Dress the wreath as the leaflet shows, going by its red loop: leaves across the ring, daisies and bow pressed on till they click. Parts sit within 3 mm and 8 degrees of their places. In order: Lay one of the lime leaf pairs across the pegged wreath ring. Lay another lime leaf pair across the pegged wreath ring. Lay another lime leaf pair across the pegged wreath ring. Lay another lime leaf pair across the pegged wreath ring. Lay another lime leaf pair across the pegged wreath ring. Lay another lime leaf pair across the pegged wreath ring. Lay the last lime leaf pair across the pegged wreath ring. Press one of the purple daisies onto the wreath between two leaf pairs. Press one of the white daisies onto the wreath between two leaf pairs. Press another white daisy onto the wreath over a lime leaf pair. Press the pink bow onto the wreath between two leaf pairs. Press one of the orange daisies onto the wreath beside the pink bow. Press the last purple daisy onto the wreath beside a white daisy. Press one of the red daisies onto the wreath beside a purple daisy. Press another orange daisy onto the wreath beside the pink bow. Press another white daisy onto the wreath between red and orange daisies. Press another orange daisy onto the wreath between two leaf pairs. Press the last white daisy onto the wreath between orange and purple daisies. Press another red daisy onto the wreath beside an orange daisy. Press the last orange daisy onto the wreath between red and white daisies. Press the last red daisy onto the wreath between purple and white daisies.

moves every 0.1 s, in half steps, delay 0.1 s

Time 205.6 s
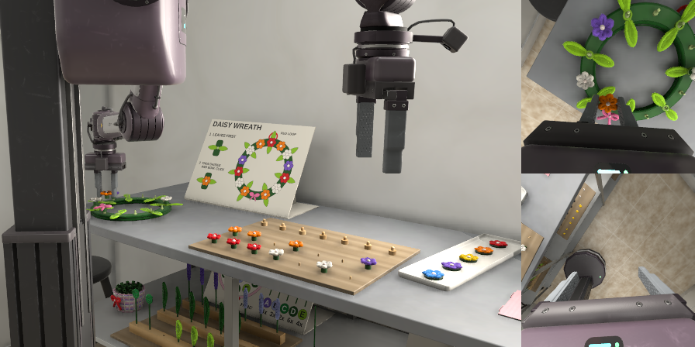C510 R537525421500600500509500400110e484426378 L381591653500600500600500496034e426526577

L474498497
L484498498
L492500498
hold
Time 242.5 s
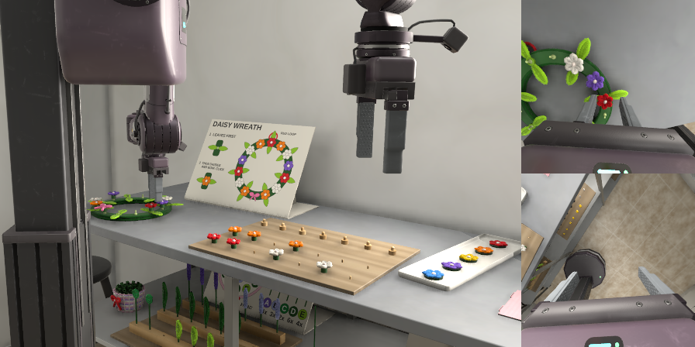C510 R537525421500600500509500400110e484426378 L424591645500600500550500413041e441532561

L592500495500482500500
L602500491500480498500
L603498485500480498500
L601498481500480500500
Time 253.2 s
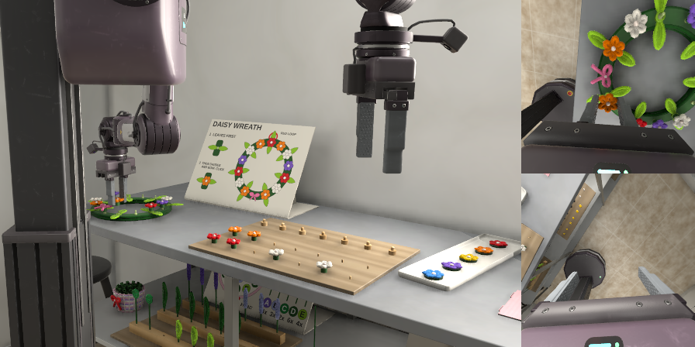C510 R537525421500600500509500400110e484426378 L397594637500600500553500585034e441532559

L502516498
L500512498
L498510500
L498512500
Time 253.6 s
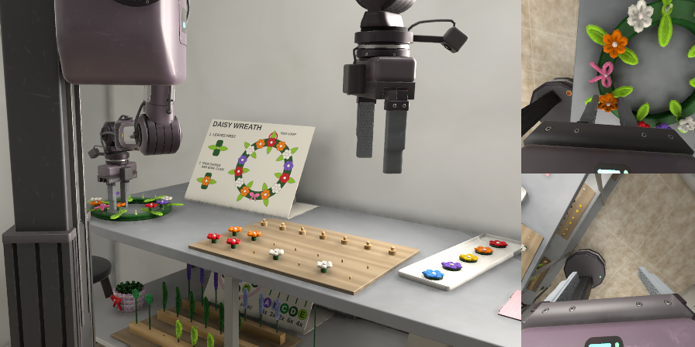C510 R537525421500600500509500400110e484426378 L397597637500600500552500585034e441532559

L498514500
L498514500
L498508500
hold
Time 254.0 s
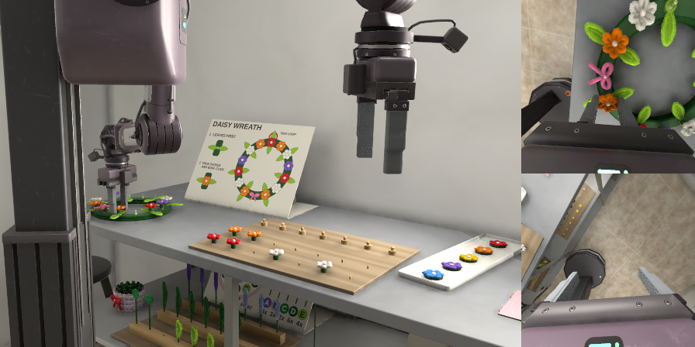C510 R537525421500600500509500400110e484426378 L397598637500600500552500585034e442532560

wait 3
L498500500
L500496500
L500494500
hold
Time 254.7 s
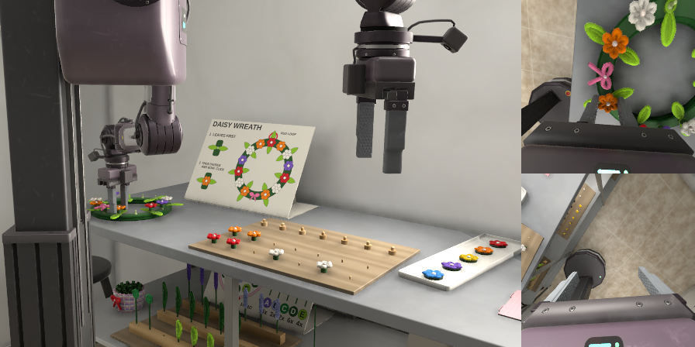C510 R537525421500600500509500400110e484426378 L397598637500600500552500586034e442532559

hold
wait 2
L498502500
L498506500
L498506500
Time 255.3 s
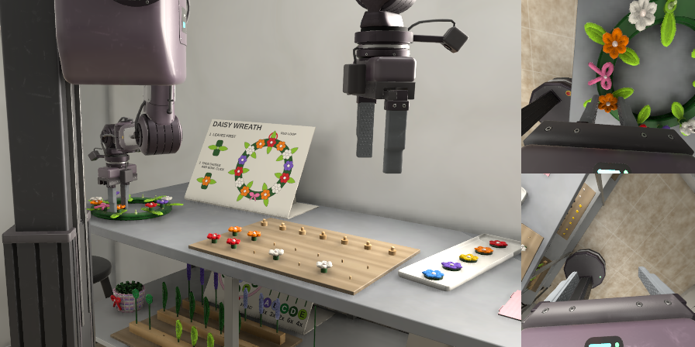C510 R537525421500600500509500400110e484426378 L397598637500600500552499585034e442532560

L498504500498500502514
L498504500498500500510
hold
hold
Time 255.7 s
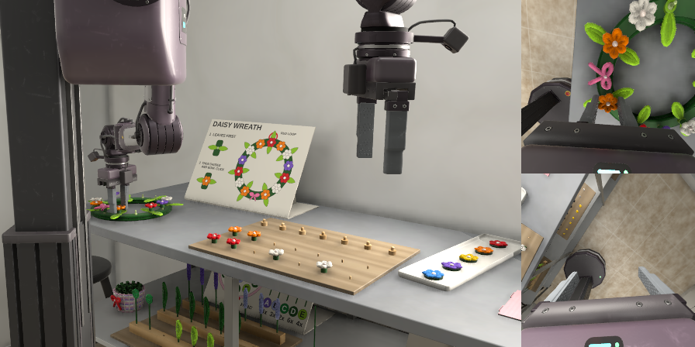C510 R537525421500600500509500400110e484426378 L397598637501600501552499586034e442532560

hold
hold
L498498498
L498484498
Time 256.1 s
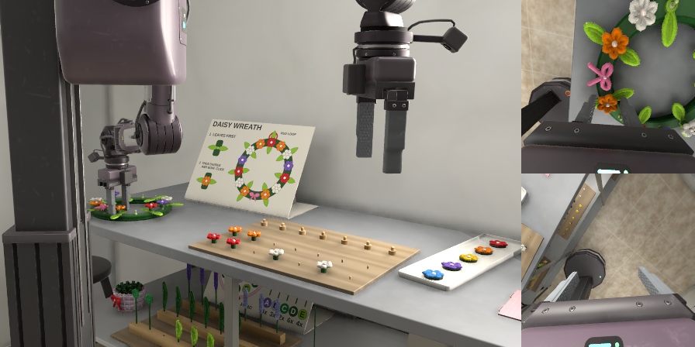C510 R537525421500600500509500400110e484426378 L397599637500600500552500585044e442532560

L500468500
L502466502
L508474502500502500506
L524482507500504500500
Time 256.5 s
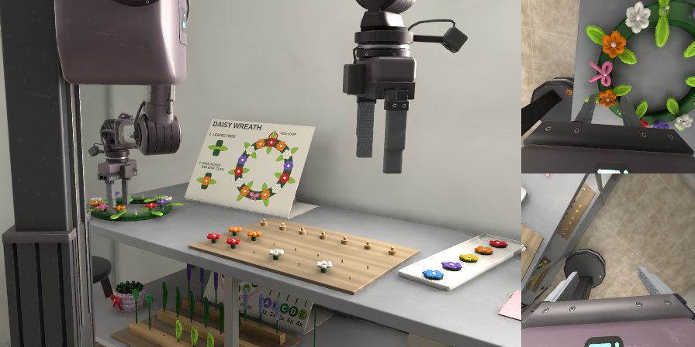C510 R537525421500600500509500400110e484426378 L398593637500600500552500585044e441532559

L544490511500508500500
L572498516500512500500
L591500519500516500500
L602500517500518500500
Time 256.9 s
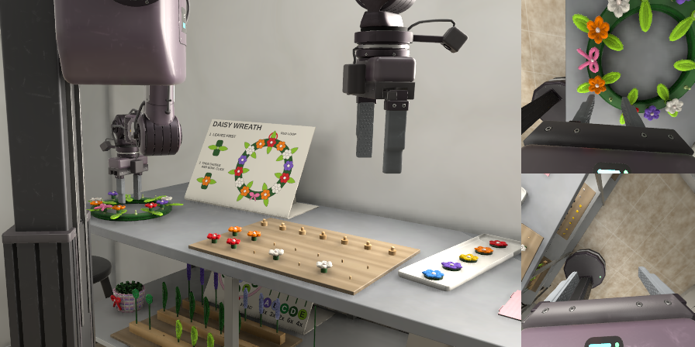C510 R537525421500600500509500400110e484426378 L410591640500600500558500581050e443533556

L602500513500518500500
L602500509500516498500
L602500505500516498500
L602500497500518498500
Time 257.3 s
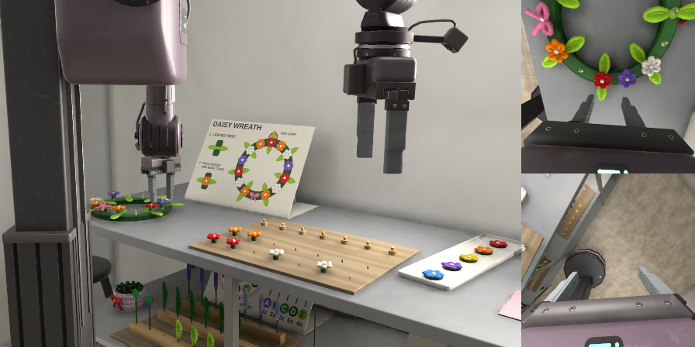C510 R537525421500600500509500400110e484426378 L433591642500600500568500573050e444533553

L602498491500518498500
L603498485500518500500
L599500479500518500500
L595500469500516498500
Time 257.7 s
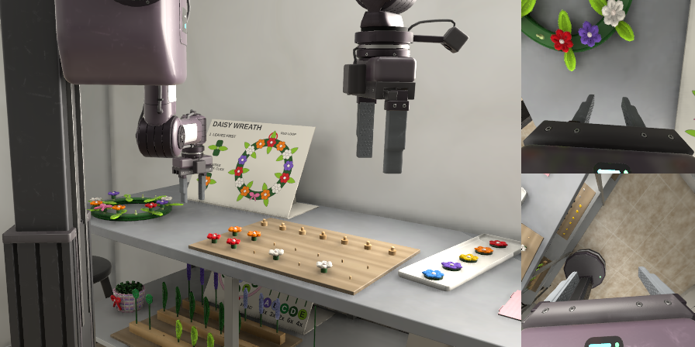C510 R537525421500600500509500400110e484426378 L456591640499600500578501563050e443533551

L595498463500516498500
L591498455500518498500
L588500447498518500500
L584500439498518500500
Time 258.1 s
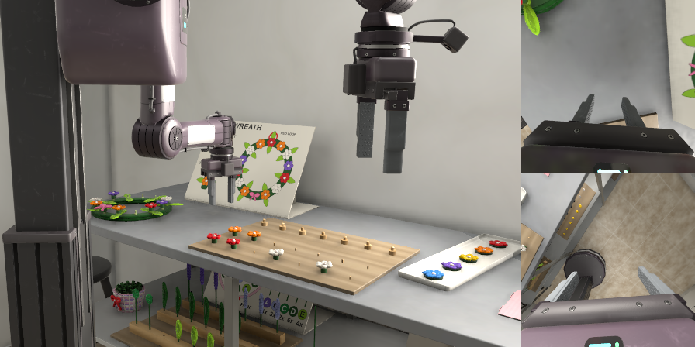C510 R537525421500600500509500400110e484426378 L475591632500600500585500553050e442533548

L578500434500518498500
L572500428500516498500
L568498424500516498500
L564500420500518500500
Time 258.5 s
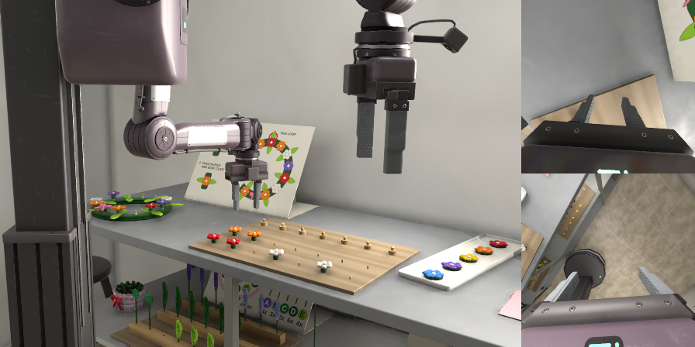C510 R537525421500600500509500400110e484426378 L493591617500600500591500542050e439532546

L561500418500518500500e482498493
L555500416498518498500e484498494
L551498412498518498500e488498502
L551498412500516500500
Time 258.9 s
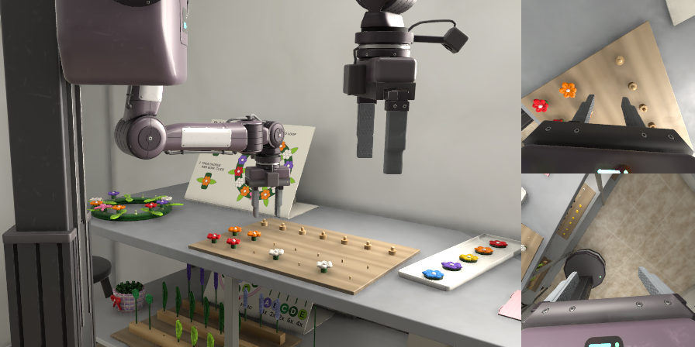C510 R537525421500600500509500400110e484426378 L508591596500600500596500527050e433532545

L547500409500516500500
L543500407498518498500
L541500405498518498500
L541500405498518500500
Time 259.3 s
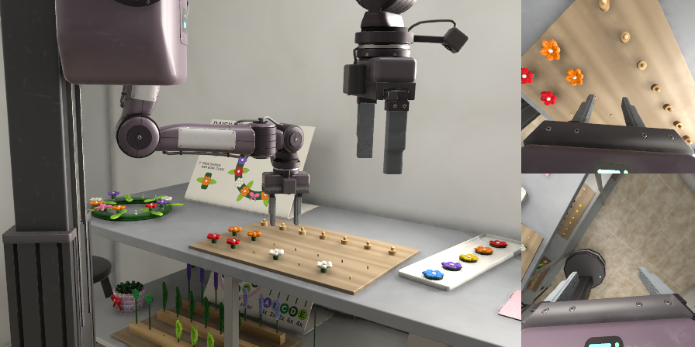C510 R537525421500600500509500400110e484426378 L518591575500600500599500515050e432532549

L539500405498518500500
L537498407500516498500
L535498405500516500500
L537498403498518500500
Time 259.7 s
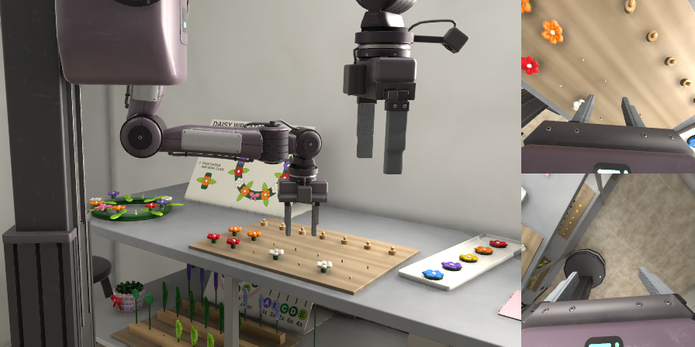C510 R537525421500600500509500400110e484426378 L525591556500600501600500503050e435532552

L535498405498518500500
L528498421498514498500
L522498439498510498500
L513498458498508500500
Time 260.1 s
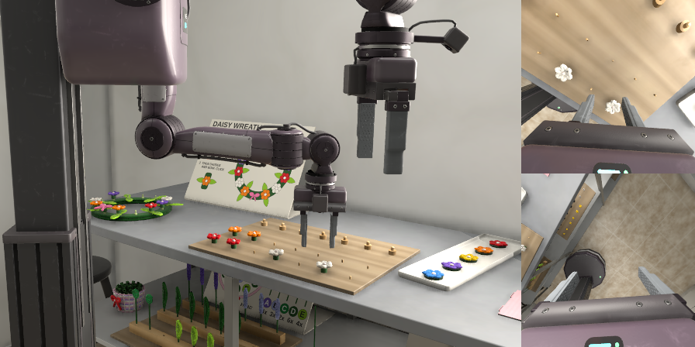C510 R537525420500600500509500400110e484426378 L533591535500600500599500490050e446533552

L505498476
L502498490
hold
L498500502
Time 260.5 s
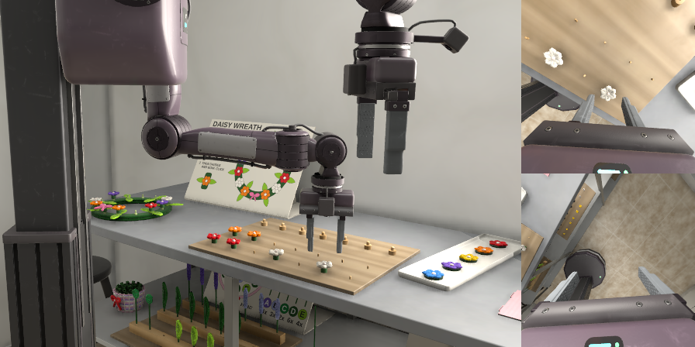C510 R537525421500600500509500400110e484426378 L535591530500600500599500487050e448533551

hold
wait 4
L498498504
hold
hold
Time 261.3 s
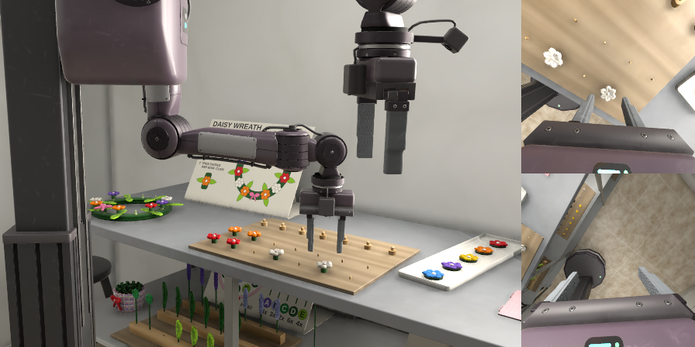C510 R537525421500600500509500400110e484426378 L535591530500600500599500487050e448533551

hold
L498510502500496500500
L498524504500492498500
L498532502500494498500
L496536502500496500500
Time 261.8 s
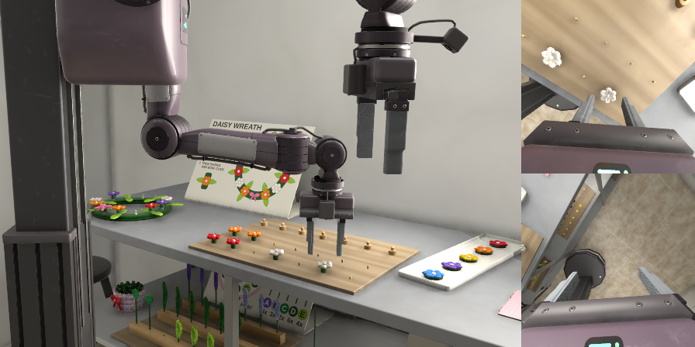C510 R537525421500600500509500400110e484426378 L535594530500600500600500490050e447533549

L498530502
L498522502
L498512502
L498506500
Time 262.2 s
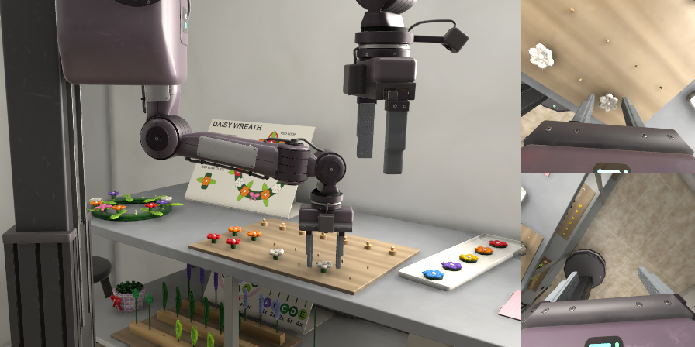C510 R537525421500600500509500400110e484426378 L535600530500600500600500492050e448533548

hold
hold
L500498502500500500480
hold
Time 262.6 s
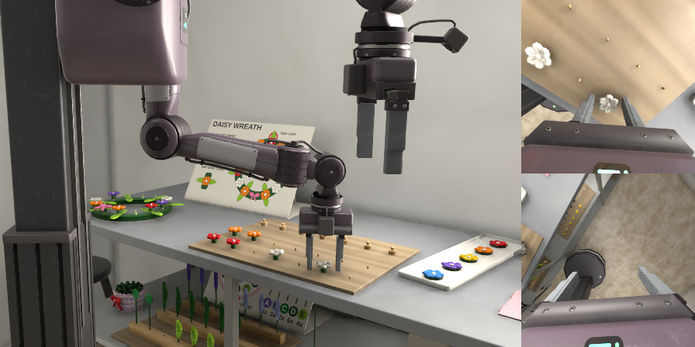C510 R537525421500600500509500400110e484426378 L535601530500600500600500492050e448532548

hold
hold
hold
L498500502500500500495
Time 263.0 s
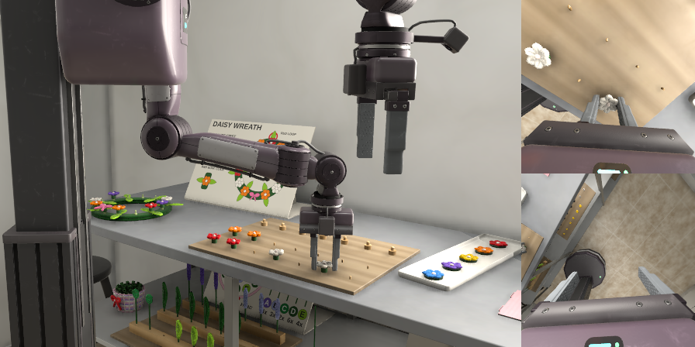C510 R537525421500600500509500400110e484426378 L535601530500600500600500492032e448532548

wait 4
L498486500500500500504
L498472502
L496464506
L494460512500498500500
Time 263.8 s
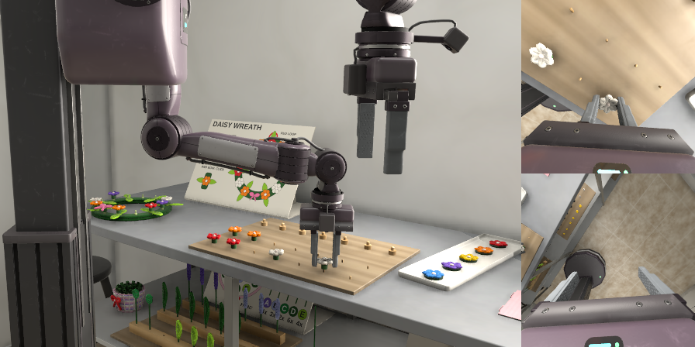C510 R537525421500600500509500400110e484426378 L535597530500600500600500492032e447533549

L489466528500490500500
L485476548500484500500
L476488575500476500500
L469496595500470500500
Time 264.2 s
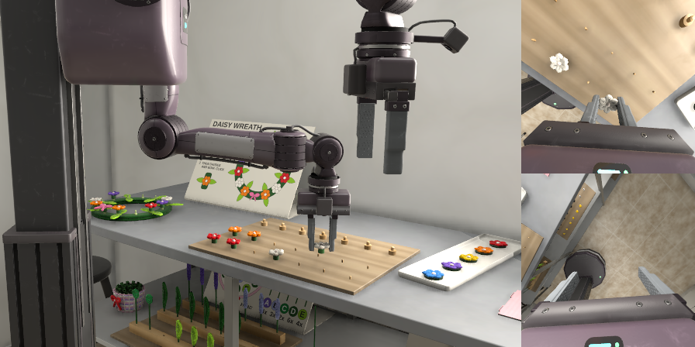C510 R537525421500600500509500400110e484426378 L533591538500600500600500500032e443533552

L467500603500466500500
L465500603500466500500
L463500603500466500500
L463498603502466500500
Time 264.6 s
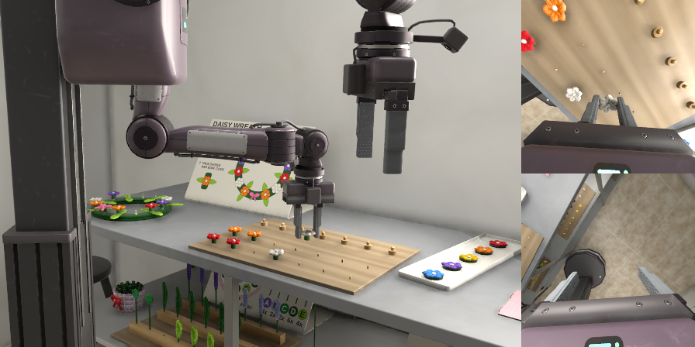C510 R537525421500600500509500400110e484426378 L526591561500600499597500526032e436532551

L463498603502466500500
L459500603500466500500
L457500601500466500500
L455500599502466500500
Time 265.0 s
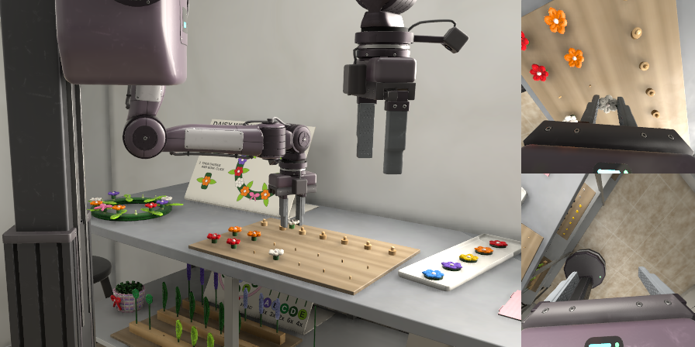C510 R537525421500600500509500400110e484426378 L518591583500600499587500550032e436532548

L451500597502466500500
L447500594500466500500
L443500592500466500500
L439500590502466502500
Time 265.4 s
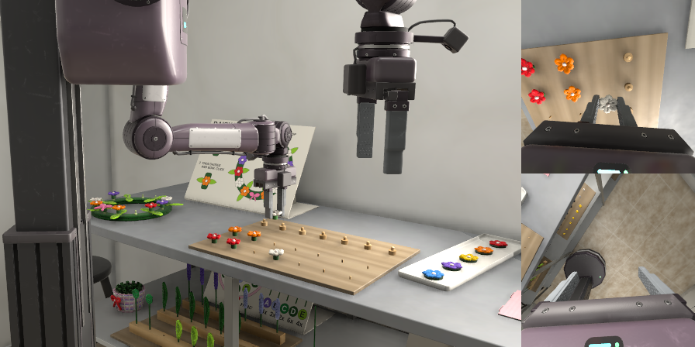C510 R537525421500600500509500400110e484426378 L507591604501600499570500571032e439532548

L433498588502466500500
L427498584500466500500
L422500574500466500500
L416500569502466502500
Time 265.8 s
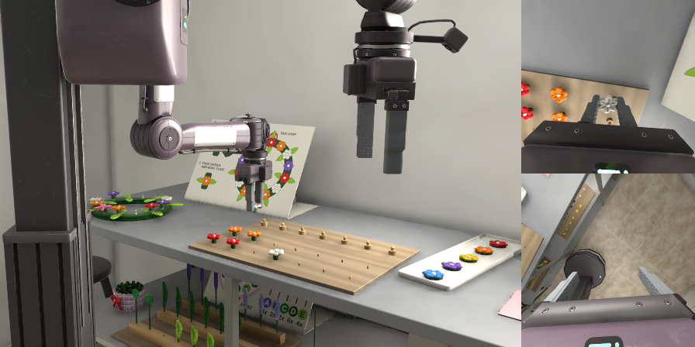C510 R537525421500600500509500400110e484426378 L494591621501600499552500585032e443533549

L410500561502466500500
L406498555500466500500
L403500543500466500500
L399498537500466502500
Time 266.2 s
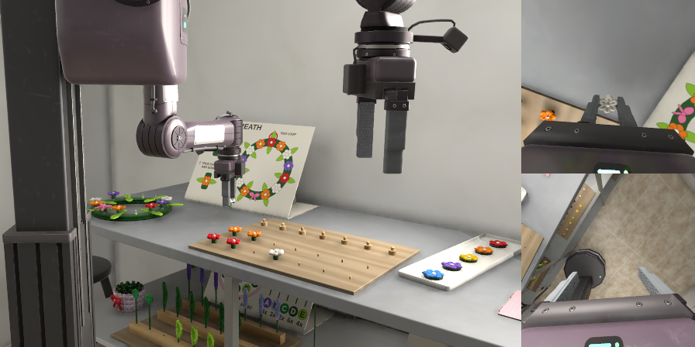C510 R537525421500600500509500400110e484426378 L473591636501600500525500597032e445533553

L393500527500466502500
L391500519500466500500
L392500511502466500500
L392498505502466502500
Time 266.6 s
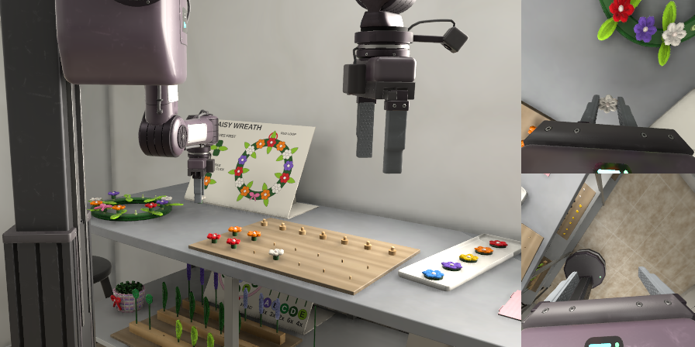C510 R537525421500600500509500400110e484426378 L449591642501600500499500600032e445533555

L392500497500466502500
L392500491500468500500
L400498489500470500500e494500500
L412498487500472502500
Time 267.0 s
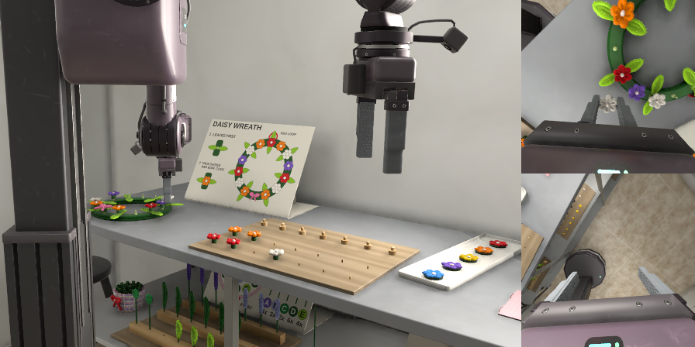C510 R537525421500600500509500400110e484426378 L426591641501600500474500597032e444533555

L426500486500476502500
L438500486500480500500
L452500489500486500500
L464500491500490500500
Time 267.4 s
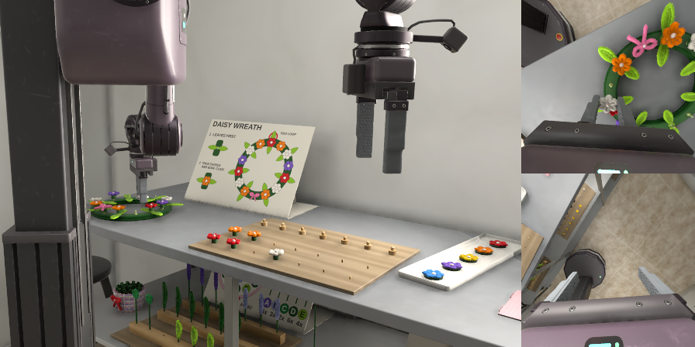C510 R537525421500600500509500400110e484426378 L411591638500600500458500591032e443532557

L476500493500492500500
L484500496
L492500500500498500500
hold
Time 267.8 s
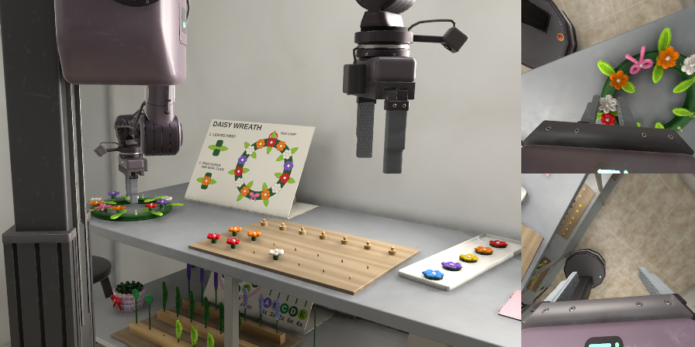C510 R537525421500600500509500400110e484426378 L406591637500600500454500589032e442532557

hold
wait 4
L500500498
hold
hold
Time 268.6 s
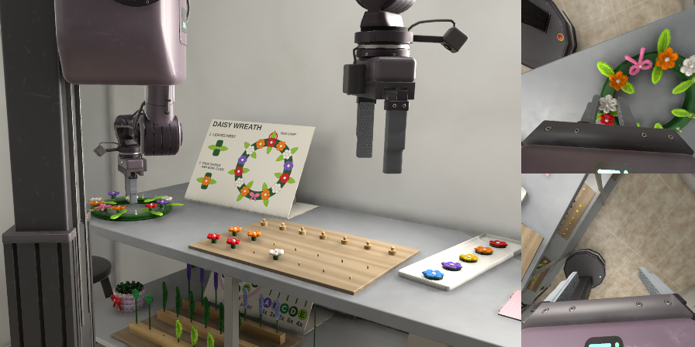C510 R537525421500600500509500400110e484426378 L407591637500600500453500588032e442532557

hold
L504506502500498500500
L510514504500494500500
L510518506500494500500
L504518504
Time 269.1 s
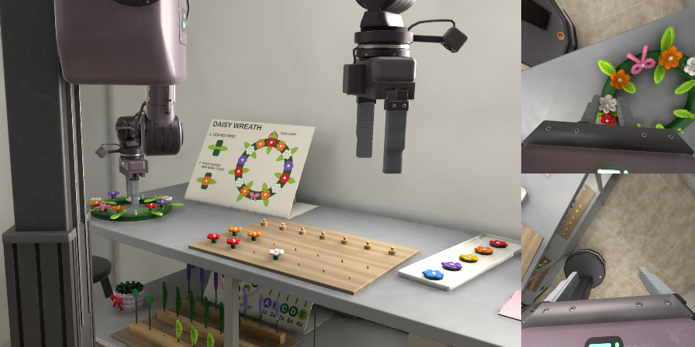C510 R537525421500600500509500400110e484426378 L408593637500600500451500587032e444532558

L500514502
L498512500
L498512500
L500512500
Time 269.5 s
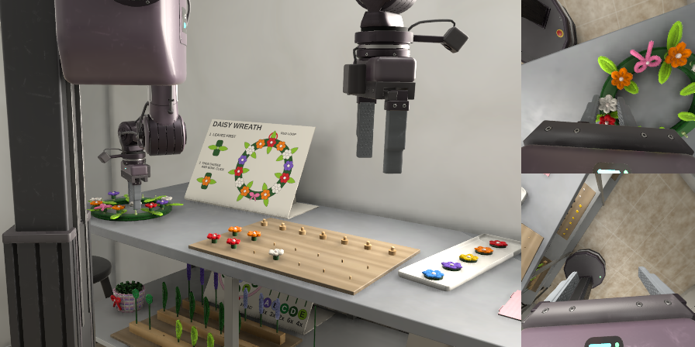C510 R537525421500600500509500400110e484426378 L409596638500600500451500587032e445532559

L500512500
L498512500
L498508498
hold
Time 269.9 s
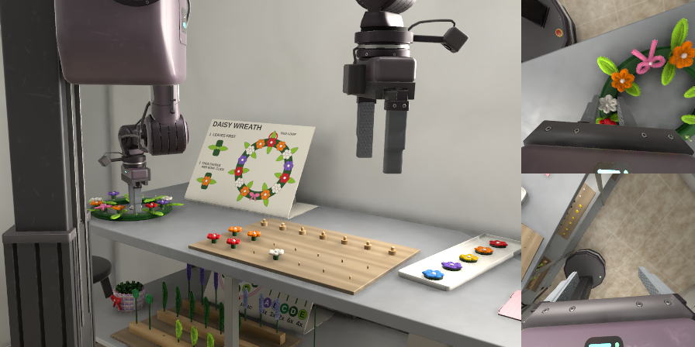C510 R537525421500600500509500400110e484426378 L409598638500600500450500587032e445532559

L498508500
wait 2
L498500500
L498496500
L500494500
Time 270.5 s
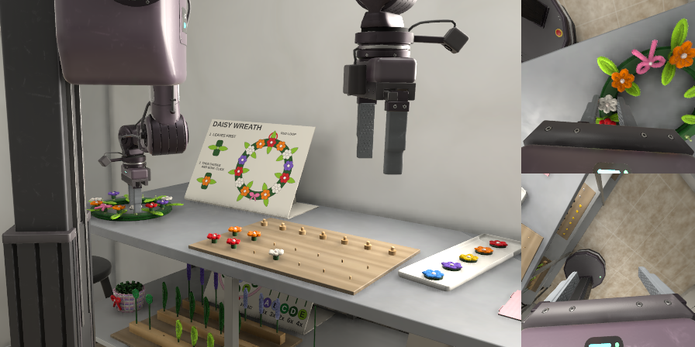C510 R537525421500600500509500400110e484426378 L409598638500600500450500587032e445532559

hold
hold
hold
hold
L496502500
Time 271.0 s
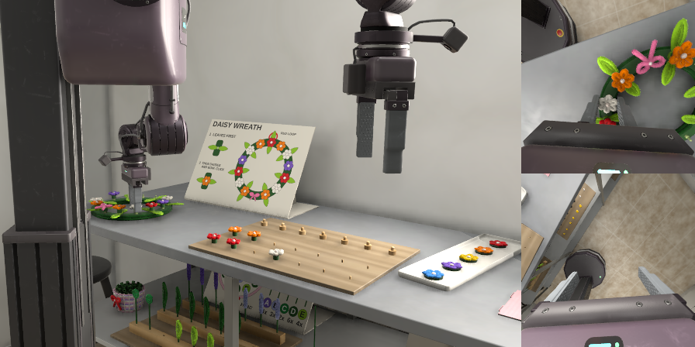C510 R537525421500600500509500400110e484426378 L409598638500600500451500587032e445532559

L496504500
L498504500
L500504500500498500515
L500504500500498500510
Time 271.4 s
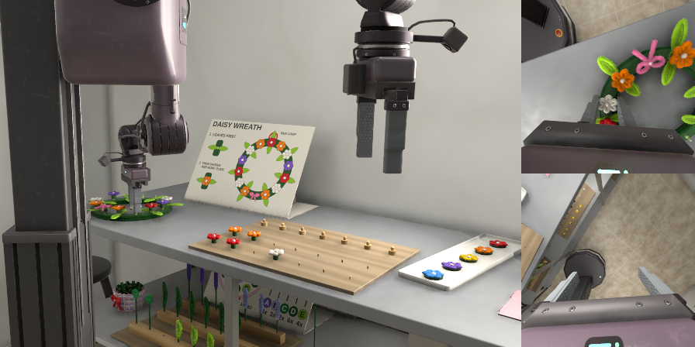C510 R537525421500600500509500400110e484426378 L409598638500600500450500587032e445532559

hold
hold
hold
hold
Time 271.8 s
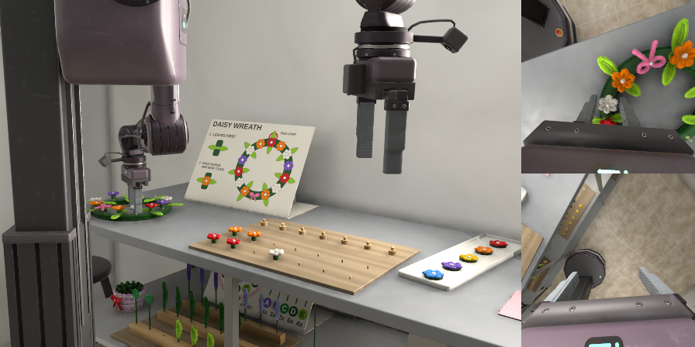C510 R537525421500600500509500400110e484426378 L409599638500600500450500587042e446532559

L498498498
L498484498
L498468500
L502466500500502500500
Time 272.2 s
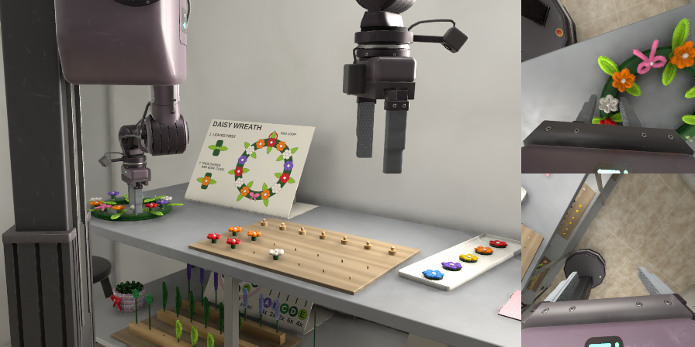C510 R537525421500600500509500400110e484426378 L409597638500600500450500587042e445532559

L510474500498504498508
L526482503498506498500
L546490505500510500500
L574498502500518500500
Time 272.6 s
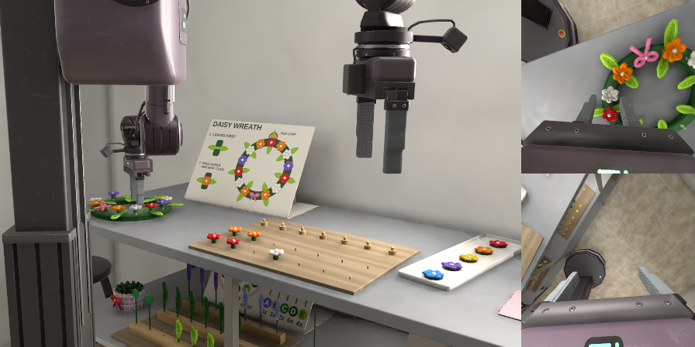C510 R537525421500600500509500400110e484426378 L413591638500600500453500588047e443532556

L596500499500522500500
L606498497500524500500
L606500493500526498500
L604500487500526498500
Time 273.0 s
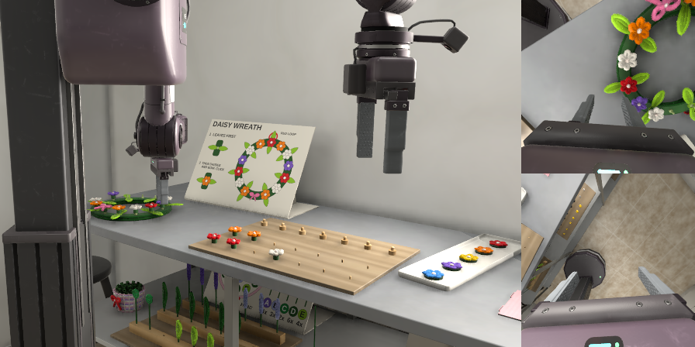C510 R537525421500600500509500400110e484426378 L435591638500600500469500595050e443533551

L605500481500524500500
L601498477500524500500
L601500471500524498500
L599500465500524498500
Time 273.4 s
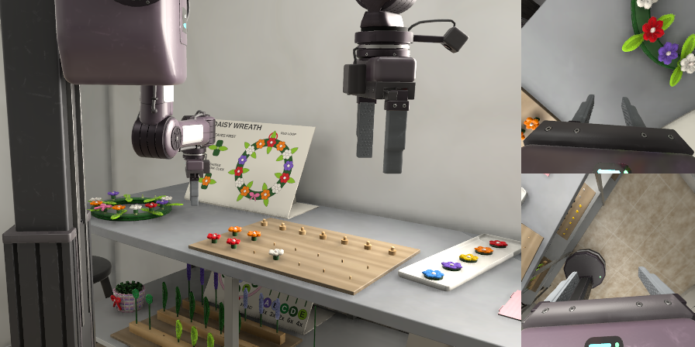C510 R537525421500600500509500400110e484426378 L458591633499600500487500599050e442533548

L597500459500526498500
L592500451500526500500
L590498445500524500500
L586498439498524498500
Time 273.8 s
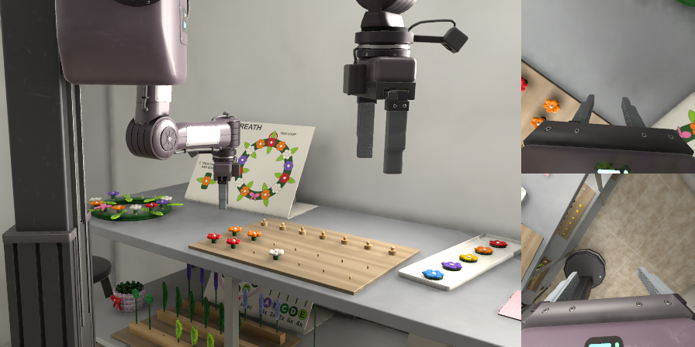C510 R537525421500600500509500400110e484426378 L477591625499600500504500600050e440532546

L582500434498524498500
L576500428500524498500
L572498424500526498500
L567498418500526500500
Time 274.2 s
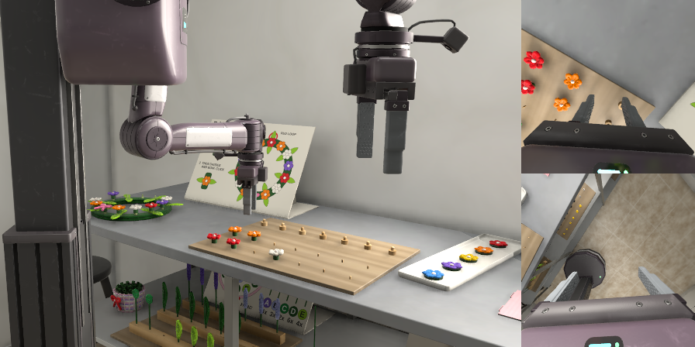C510 R537525421500600500509500400110e484426378 L497591608500600500525500597050e436532546

L561500416498524500500
L557500412498524498500
L555500408498524498500
L549500407500526500500
